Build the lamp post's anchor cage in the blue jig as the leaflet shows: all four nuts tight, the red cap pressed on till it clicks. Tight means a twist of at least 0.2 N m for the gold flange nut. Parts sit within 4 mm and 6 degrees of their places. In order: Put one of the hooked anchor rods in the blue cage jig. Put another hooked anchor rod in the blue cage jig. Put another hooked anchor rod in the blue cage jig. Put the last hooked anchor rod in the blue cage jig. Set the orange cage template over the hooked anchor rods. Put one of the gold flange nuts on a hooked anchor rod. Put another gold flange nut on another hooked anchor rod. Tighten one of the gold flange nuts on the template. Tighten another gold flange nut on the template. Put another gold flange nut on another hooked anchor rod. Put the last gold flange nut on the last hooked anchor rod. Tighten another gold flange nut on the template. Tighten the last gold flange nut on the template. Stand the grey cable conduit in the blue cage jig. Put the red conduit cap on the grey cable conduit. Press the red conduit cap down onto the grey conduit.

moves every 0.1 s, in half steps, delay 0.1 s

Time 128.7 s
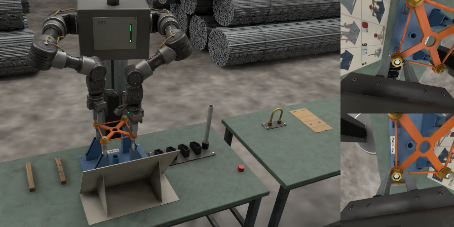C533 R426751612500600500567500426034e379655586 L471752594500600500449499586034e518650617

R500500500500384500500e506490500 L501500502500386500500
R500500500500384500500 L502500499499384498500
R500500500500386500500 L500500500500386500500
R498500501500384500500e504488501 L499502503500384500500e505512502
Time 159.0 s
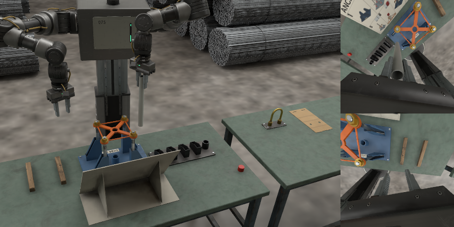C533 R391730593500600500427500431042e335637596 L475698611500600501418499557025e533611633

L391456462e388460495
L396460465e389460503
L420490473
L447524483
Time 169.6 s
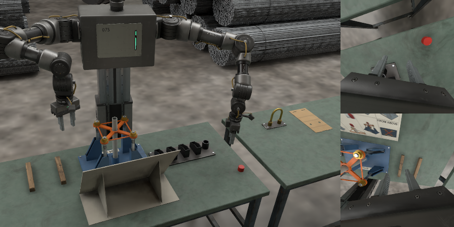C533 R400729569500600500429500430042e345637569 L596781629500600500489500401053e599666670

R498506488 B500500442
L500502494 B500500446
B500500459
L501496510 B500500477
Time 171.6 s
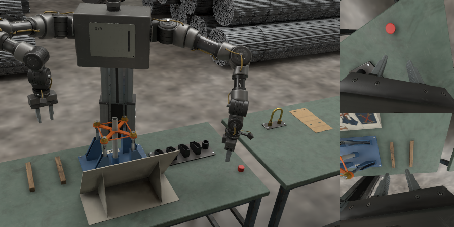C533 R376730578500600500416500446042e322637591 L593787600500600500469500405053e592670640

L573532514
L546518509
L520508503
hold
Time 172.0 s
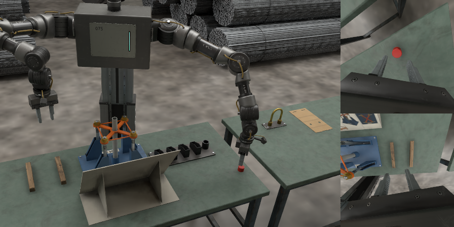C533 R376730578500600500416500446042e322637591 L609795603500600500469500405053e590676639

L500500500
hold
L500502500
L500516500
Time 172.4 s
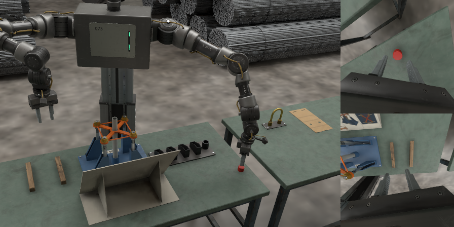C533 R376730578500600500416500446042e322637591 L610795603500600500469500405053e590677638

L500532500
L499542498
L499542498
L500536500
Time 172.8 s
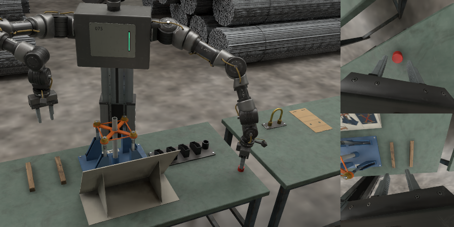C533 R376730578500600500416500446042e322637591 L610801603500600500469500405053e587682636

L501530502
L501516502
hold
L500500500
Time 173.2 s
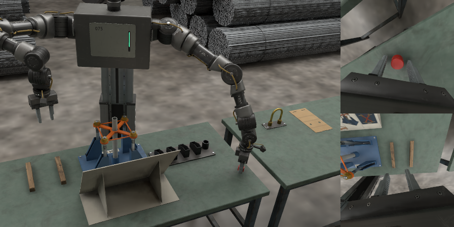C533 R376730578500600500416500446042e322637591 L610807603500600500469500405053e584688634

L500500500500500500460
L500500500500500500460
L500500500500500500460
L500500500500500500462
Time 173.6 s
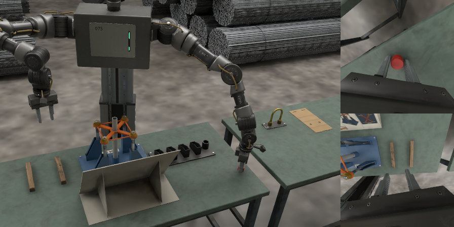C533 R376730578500600500416500446042e322637591 L610807603500600500469500405032e584688634

hold
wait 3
L500482500
L494464500
L469446496
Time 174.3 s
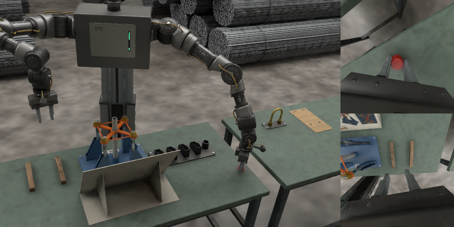C533 R376730578500600500416500446042e322637591 L610806603500600500469500405031e585687635

L439436490
L414434484
L395440480e513452506
L389442480e506462492
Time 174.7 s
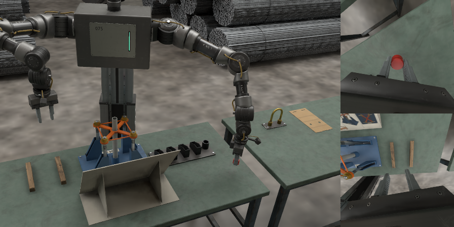C533 R376730578500600500416500446042e322637591 L598793601500600500469500405031e591675639

L389444480
L391444481
L391444479
L389444480
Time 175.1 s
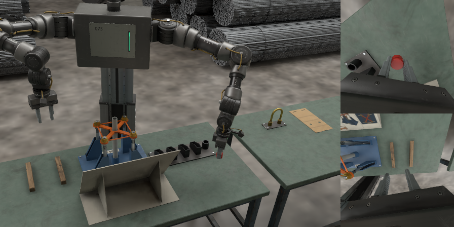C533 R376730578500600500416500446042e322637591 L575781597500600500469500405031e591668637

L389444480
L390444482e470482440
L388444484
L390442488
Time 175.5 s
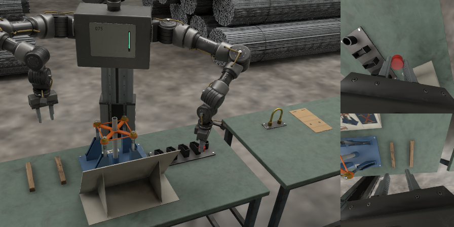C533 R376730578500600500416500446042e322637591 L551769593500600500469500405031e587665628

L392444494
L390444501
L389444503e433466420
L388444508e419448414
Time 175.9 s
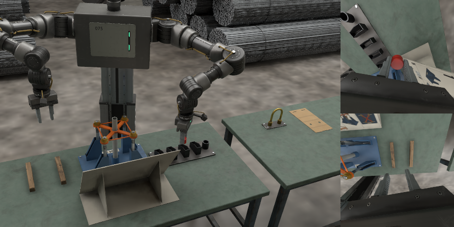C533 R376730578500600500416500446042e322637591 L527756591500600500469500405031e577661613

Re498500501 L390444511e410446419
L389444516e399440425
L388444520e393432432
L391442522
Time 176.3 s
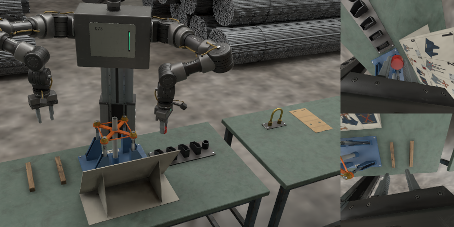C533 R376730578500600500416500446042e322637591 L503744593500600500469500405031e557649595

L391444522
L391444522
L391444522
L391444522e387446487
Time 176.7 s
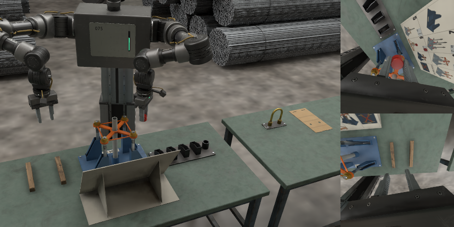C533 R376730578500600500416500446042e322637591 L479731598500600500469500405031e532638584

L393448521e392446496
L397456520
L409470517
L442498510
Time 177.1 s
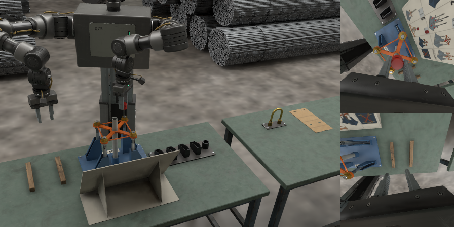C533 R376730578500600500416500446042e322637591 L456720602500600500469500405031e508627583

L478522504
L498522501
hold
hold
